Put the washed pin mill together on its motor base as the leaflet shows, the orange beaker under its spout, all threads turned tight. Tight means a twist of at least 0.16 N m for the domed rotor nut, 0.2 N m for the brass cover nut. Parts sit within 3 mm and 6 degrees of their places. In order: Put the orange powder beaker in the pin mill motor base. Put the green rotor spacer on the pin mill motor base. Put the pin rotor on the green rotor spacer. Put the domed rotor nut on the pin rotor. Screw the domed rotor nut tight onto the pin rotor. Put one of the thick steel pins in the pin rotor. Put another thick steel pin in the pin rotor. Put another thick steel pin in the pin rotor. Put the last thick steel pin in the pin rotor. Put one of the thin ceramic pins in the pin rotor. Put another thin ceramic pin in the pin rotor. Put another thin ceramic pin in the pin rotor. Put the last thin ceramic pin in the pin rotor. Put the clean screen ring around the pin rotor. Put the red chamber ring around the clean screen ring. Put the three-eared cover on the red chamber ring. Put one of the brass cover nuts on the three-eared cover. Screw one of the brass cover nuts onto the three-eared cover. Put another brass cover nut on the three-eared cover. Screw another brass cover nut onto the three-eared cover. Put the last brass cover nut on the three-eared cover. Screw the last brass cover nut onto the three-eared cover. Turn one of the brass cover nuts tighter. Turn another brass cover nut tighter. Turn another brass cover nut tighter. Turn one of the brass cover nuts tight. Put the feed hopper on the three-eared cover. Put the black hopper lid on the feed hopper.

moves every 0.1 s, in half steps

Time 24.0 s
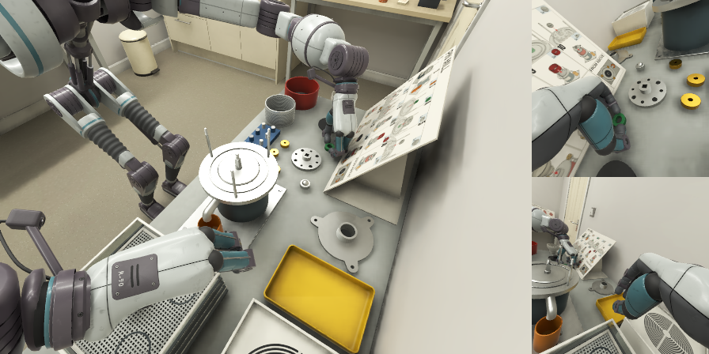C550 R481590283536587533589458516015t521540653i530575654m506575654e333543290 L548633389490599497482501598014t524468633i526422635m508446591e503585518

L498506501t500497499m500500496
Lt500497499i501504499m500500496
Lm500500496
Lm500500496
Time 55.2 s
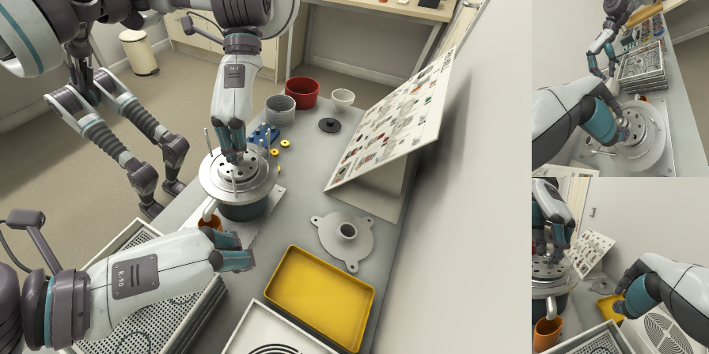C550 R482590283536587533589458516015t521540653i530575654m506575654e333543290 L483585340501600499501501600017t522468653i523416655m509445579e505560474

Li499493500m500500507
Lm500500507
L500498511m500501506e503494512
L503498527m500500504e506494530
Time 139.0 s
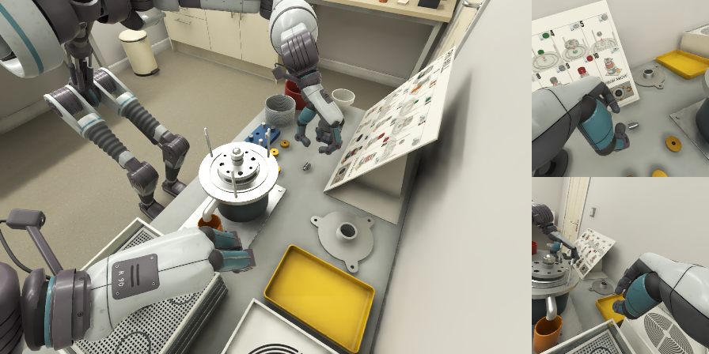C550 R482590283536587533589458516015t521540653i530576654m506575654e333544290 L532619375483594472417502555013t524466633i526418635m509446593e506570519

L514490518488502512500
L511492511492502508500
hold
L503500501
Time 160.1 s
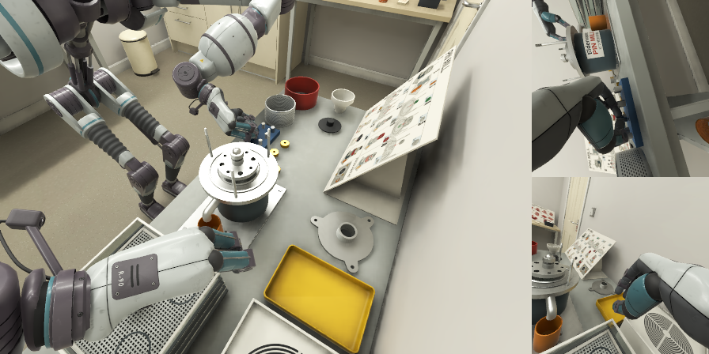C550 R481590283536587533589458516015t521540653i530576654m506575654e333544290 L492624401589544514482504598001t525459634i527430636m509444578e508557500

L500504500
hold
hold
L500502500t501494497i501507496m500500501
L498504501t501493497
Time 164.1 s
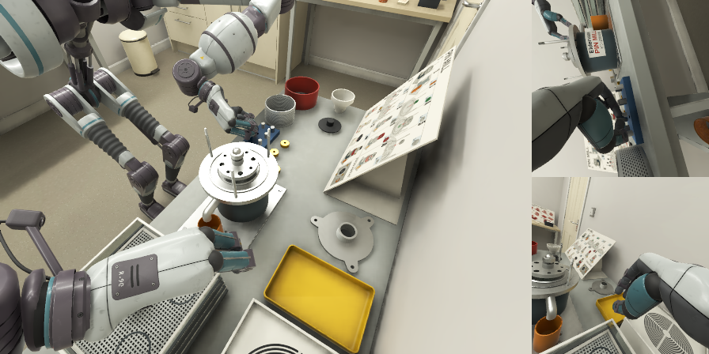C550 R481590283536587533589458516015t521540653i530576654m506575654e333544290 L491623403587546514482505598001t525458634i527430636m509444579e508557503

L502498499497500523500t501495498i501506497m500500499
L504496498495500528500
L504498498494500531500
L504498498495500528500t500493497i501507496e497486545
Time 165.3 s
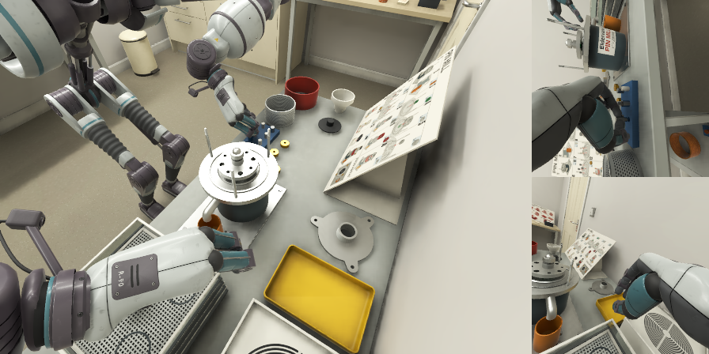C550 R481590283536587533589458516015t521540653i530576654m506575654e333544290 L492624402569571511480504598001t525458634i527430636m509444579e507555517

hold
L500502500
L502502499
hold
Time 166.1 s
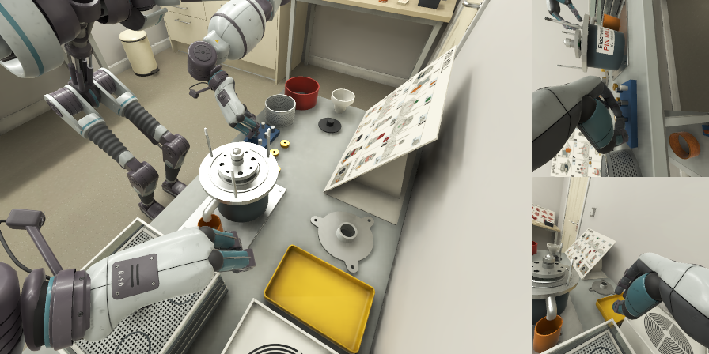C550 R482590283536587533589458516015t521540653i530576654m506575654e333544290 L492625402570571511480504598001t525458634i527430636m509444579e507556517

L500502500
L500502500
L500502500
L500502500
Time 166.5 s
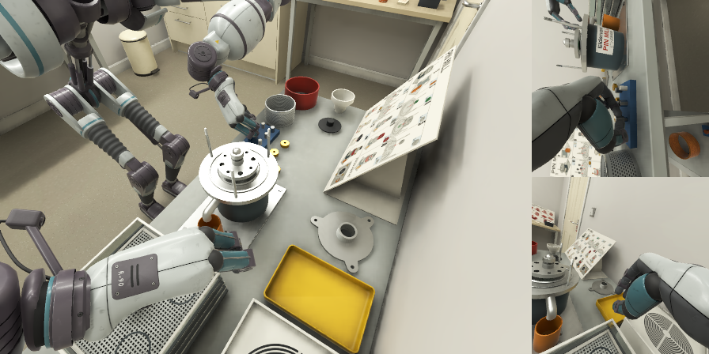C550 R481590283536587533589458516015t521540653i530576654m506575654e333544290 L492625402570571511480504598001t525458634i527430636m509444579e507556517

L500504500
hold
L500500500t501494497i501507496
hold
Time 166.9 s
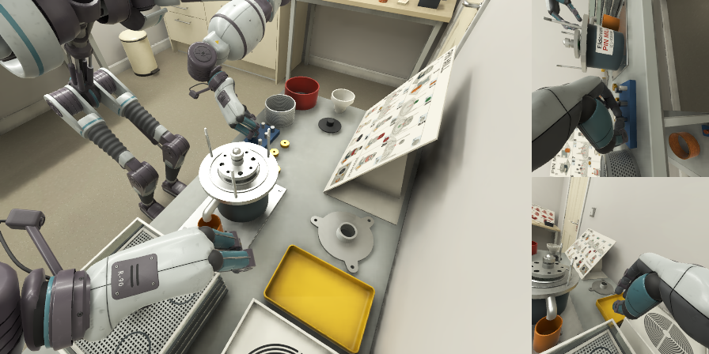C550 R481590283536587533589458516015t521540653i530576654m506575654e333544290 L492625402569571511480504598001t525458634i527430636m509444579e507556517

Lt501493497
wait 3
L500496500t501495498i501506497m500500499
hold
L502496499
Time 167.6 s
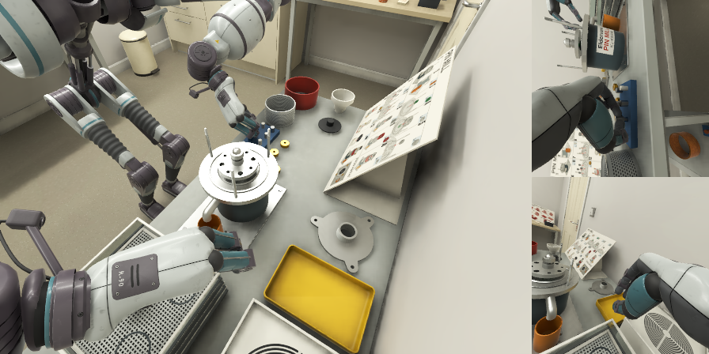C550 R482590283536587533589458516015t521540653i530576654m506575654e333544290 L492625402570571511480504598001t525459633i527430636m509444578e507556517

L504498498
hold
hold
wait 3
L500502500
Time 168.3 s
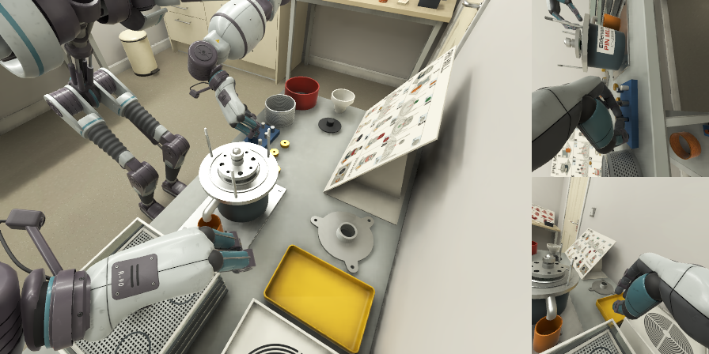C550 R481590283536587533589458516015t521540653i530576654m506575654e333544290 L492625402570571511480504598001t525459633i527430636m509444578e507556517

hold
L500502500
L500502500
L500504500
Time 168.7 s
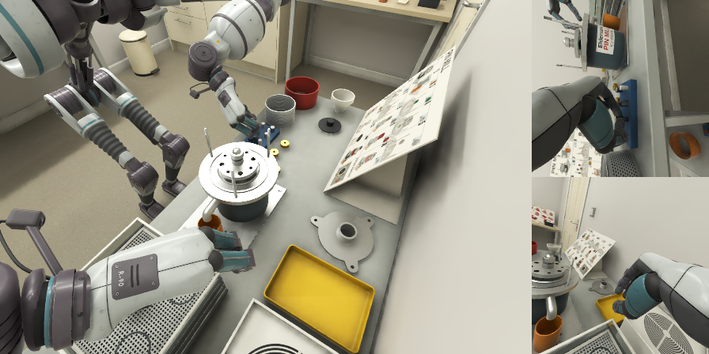C550 R481590283536587533589458516015t521540653i530576654m506575654e333544290 L492625402570571511480504598001t525459633i527430636m509444578e507556517

hold
L499502498
hold
L500502500
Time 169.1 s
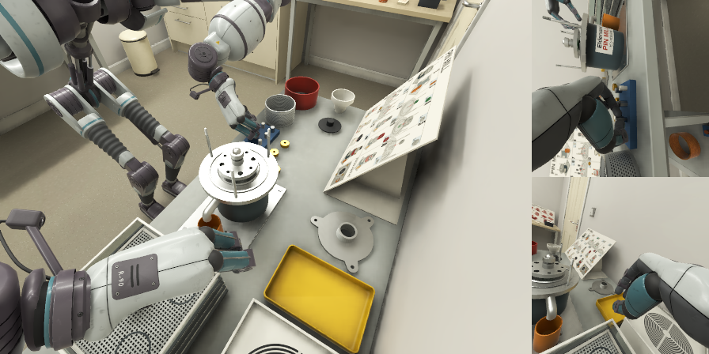C550 R481590283536587533589458516015t521540653i530576654m506575654e333544290 L492626402570571511480504598001t525459633i527430636m509444578e507556517

hold
L500504500
hold
hold
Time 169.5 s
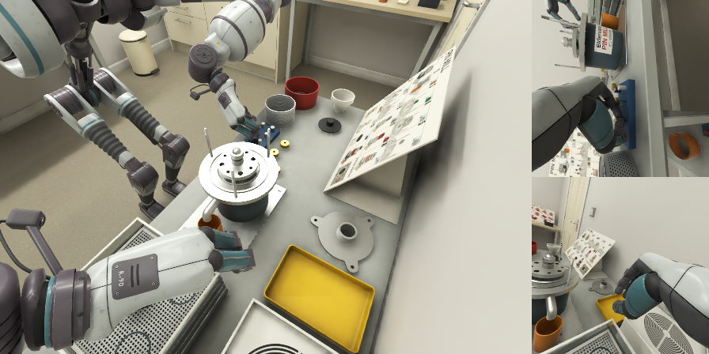C550 R482590283536587533589458516015t521540653i530576654m506575654e333544290 L492626402569571511480504598001t525459633i527430636m509444578e507557517

L500502500
hold
L500502500
L500502500
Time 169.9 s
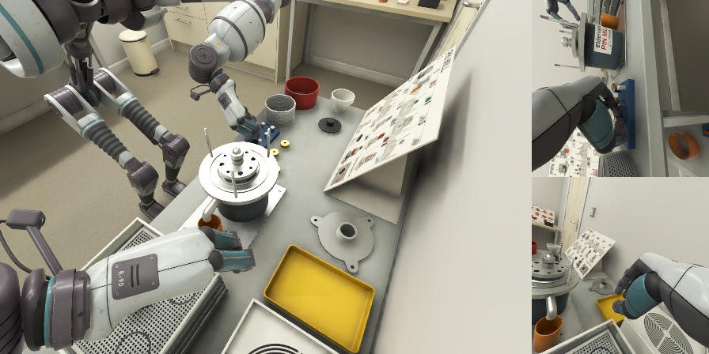C550 R481590283536587533589458516015t521540653i530576654m506575654e333544290 L492627402570571511480504598001t525459633i527430636m509444578e507557517

hold
L498502501
hold
hold
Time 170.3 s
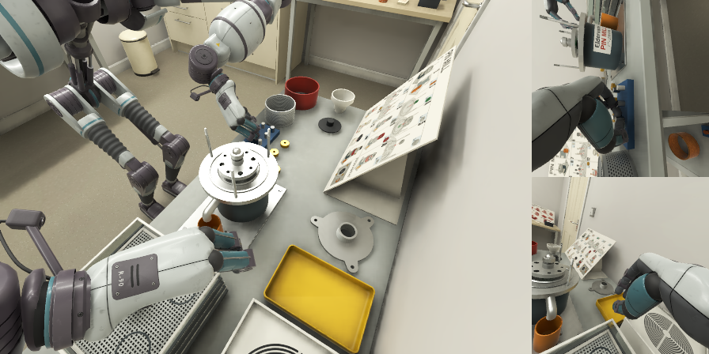C550 R482590283536587533589458516015t521540653i530576654m506575654e333544290 L492627402570571511480504598001t525459633i527430636m509444578e507558517

hold
L500500500500504500500t500498499i500503498
Lt501500500i500501500
Lt500501500i500499500
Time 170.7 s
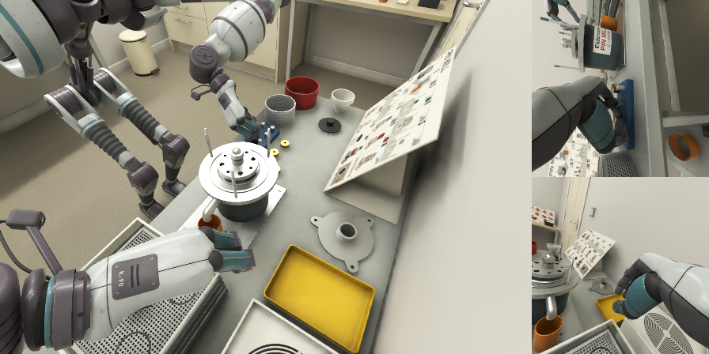C550 R482590283536587533589458516015t521540653i530576654m506575654e333544290 L492627402570571510482504598002t525459634i527430636m509444578e507557518

L500500500500498500500
L500498500500500500500t500501500i500498500
L500498500500502500500t500502500
L500498500t500505500i499495500m500500501
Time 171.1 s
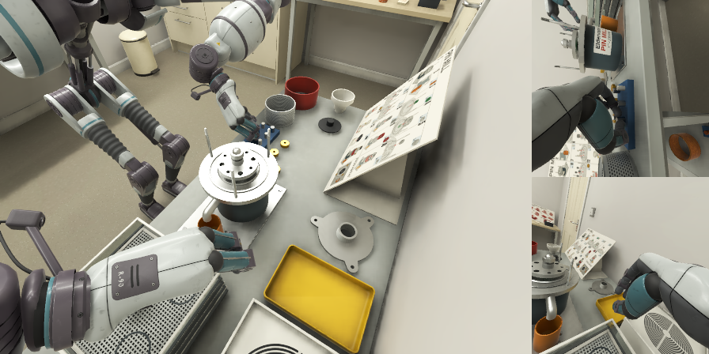C550 R481590283536587533589458516015t521540653i530576654m506575654e333544290 L492627402570571509482504598004t525461634i527428636m509444578e507557518

Lt500507500i499491499m500501506
Lt499504500m500503509
Lt499501500m500502509
Lt499499500m500500507
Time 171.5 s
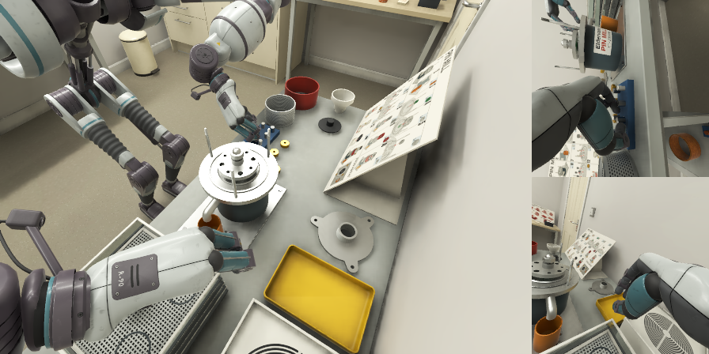C550 R481590283536587533589458516015t521540653i530576654m506575654e333544290 L492627402570571509482504598012t524465634i526419635m509447588e507557518

Lm500499505
Lm500499504
L500492500
L500482500
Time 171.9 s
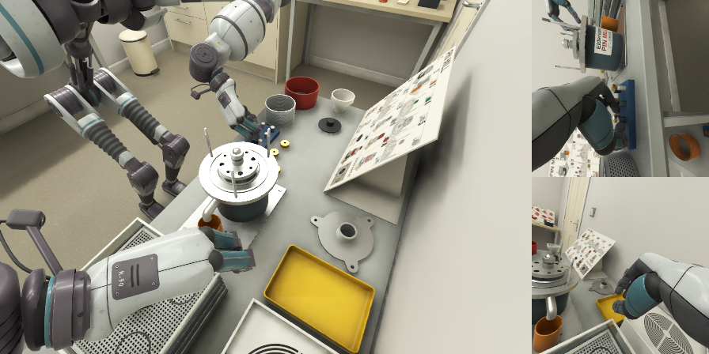C550 R482590283536587533589458516015t521540653i530576654m506575654e333544290 L492626402570571509482504598012t524465634i526419635m509445593e507557518

L500472500499500503500e499478507
L500466500e500470511
L503468501498500510500
L503476501496500521500
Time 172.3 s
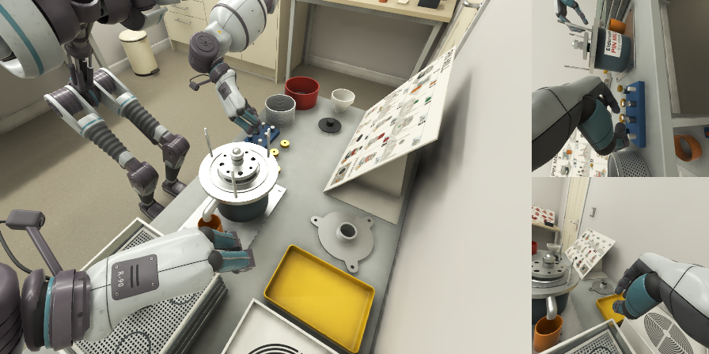C550 R481590283536587533589458516015t521540653i530576654m506575654e333544290 L492620402568573509483505598012t524465634i526419635m509445593e506552520

L504484500494500527500
L504486500492498527500
L503488503493498525500
L503488501495500519500
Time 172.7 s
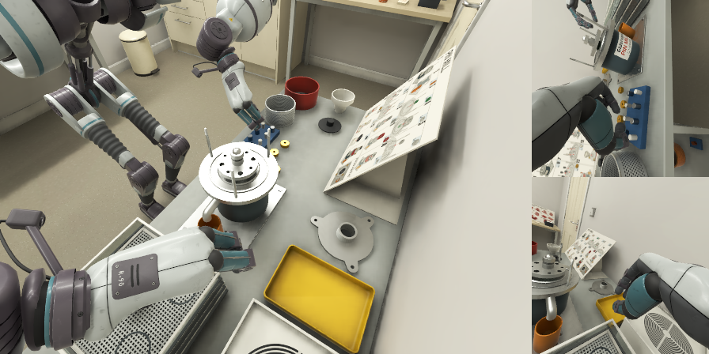C550 R482590283536587533589458516015t521540653i530576654m506575654e333544290 L492617402551586505480506598012t524465634i526419635m509445593e505551528

L500492500497500512500
hold
hold
hold
Lt500501502i499498504
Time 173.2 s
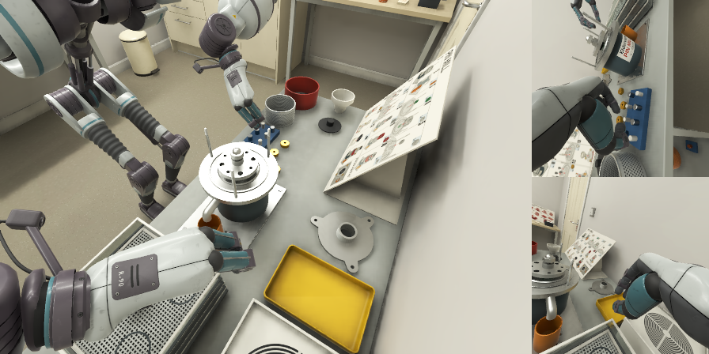C550 R481590283536587533589458516015t521540653i530576654m506575654e333544290 L492616402548588504480506598012t524465634i526419635m509445593e504551531

Lt500509510i497487513
Lt501527519i496469519
Lt499538516i497459512
Lt500537506i499468502
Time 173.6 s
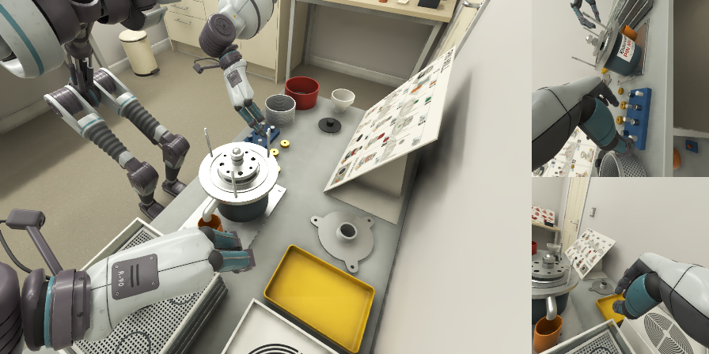C550 R481590283536587533589458516015t521540653i530576654m506575654e333544290 L492616402548588504480506598066t524498653i521379655m509445593e504551531

Lt497522500
hold
Lt498503500
hold
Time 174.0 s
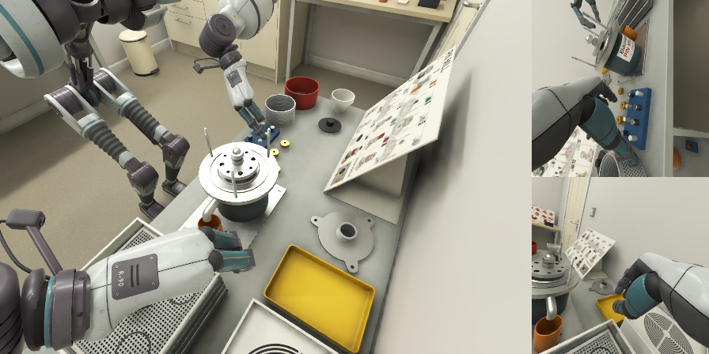C550 R481590283536587533589458516015t521540653i530576654m506575654e333544290 L492616402548588504480506598085t521514652i521370653m509445593e504551531

Lt500496501i500503501
L501496502500500504500t500492501i500511502
L501488502498500510500t500490501i500514502
L503480501494500518500t500489501i500513501
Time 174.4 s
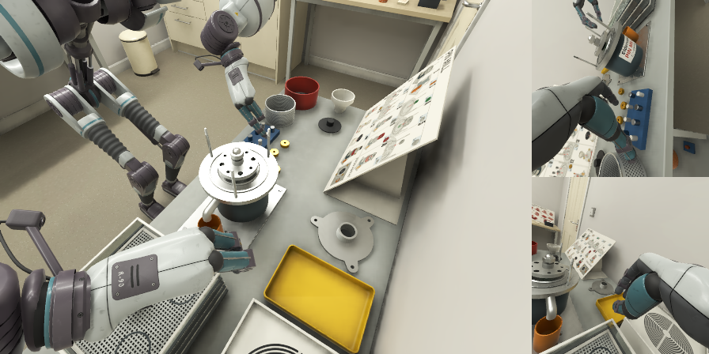C550 R482590283536587533589458516015t521540653i530576654m506575654e333544290 L492615402545589504480506598073t521507653i521381655m509445593e504550532

L501476502492498527500t500491501i500510500e490488537
L502474506490498533500i500510500e485486541
L504472505489498535500t500499498i500510500
L506474504489498535500t500499498i500511500
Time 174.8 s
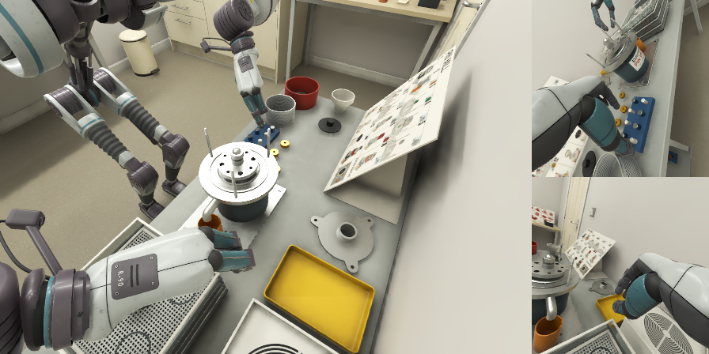C550 R481590283536587533589458516015t521540653i530576654m506575654e333544290 L491610402525597498477508597057t522497654i521395655m509445593e501548540

L503476503490498533500t500495499i500511500
L503478501492498527500t500492500i500511500
L501480502492498523500t500490500i501510500
L501488502495498515500t500490500i501510500
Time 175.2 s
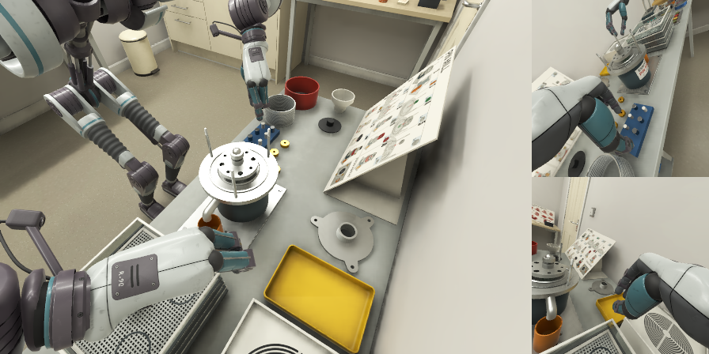C550 R481590283536587533589458516015t521540653i530576654m506575654e333544290 L491605403503600491474509596039t522488653i522410655m509445593e499548546

L501496502498500505500t500489500i501506500
L500498500t500489500i501505500
Lt500489500i501505500
Lt500489500i500504500
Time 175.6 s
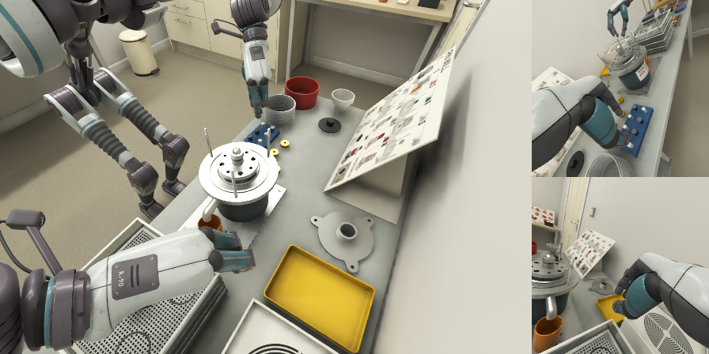C550 R481590283536587533589458516015t521540653i530576654m506575654e333544290 L491605403503600491474510596022t522474653i523418655m509445593e498548547

Lt500489500
Lt500498499i500504499m500500499
Lt500493498i501509498m500500497
L499508498t500498500i500499500m499500500
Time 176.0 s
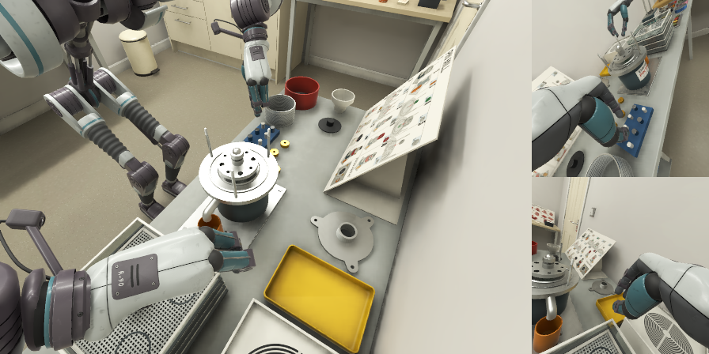C550 R481590283536587533589458516015t521540653i530576654m506575654e333544290 L491605403503600491474510596013t522467653i524423654m509445591e498548547

L499526498500498500500t500497500i500501500
L498544501t501492499i501505499m500500498
L498558501500496500500t500500501i500497501m500500501e503522497
L498558501t499502501i499494501e503520497
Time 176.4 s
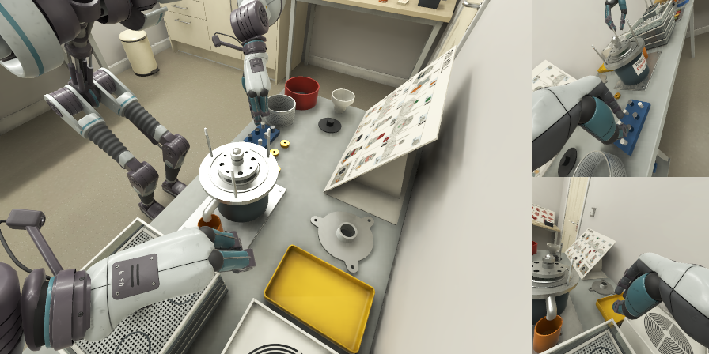C550 R482590283536587533589458516015t521540653i530576654m506575654e333544290 L491613403503600491472509596006t522461652i524425654m508445591e499552546

L497550499t499504501
L499536498
L500526500
L501516502t500495500i500503500
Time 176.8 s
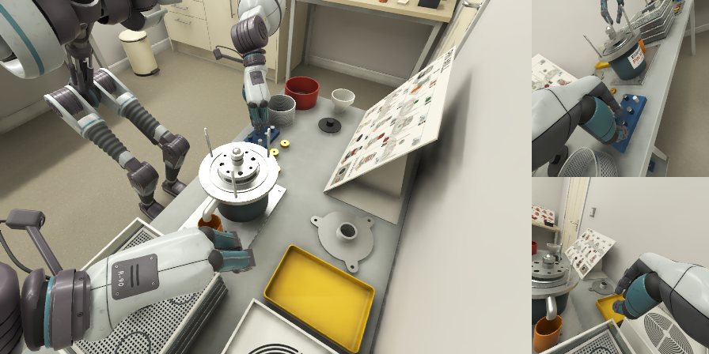C550 R481590283536587533589458516015t521540653i530576654m506575654e333544290 L491622402503600491472509595012t521465653i523419655m508445593e499556545

L501508502500504500500t500494500i500505500
L500502500t500494500
Lt500495500i501505500
Lt500495500i501505500
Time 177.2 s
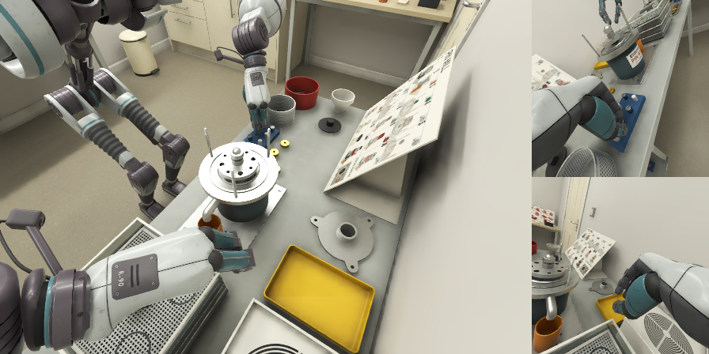C550 R481590283536587533589458516015t521540653i530576654m506575654e333544290 L491623403503600491473509596003t522458653i524424655m508445593e499556546

Lt500495500i501505500
Lt500497499i500502499
Lt501492497i501507497m500500497
Lt502487495i502512495m500501496
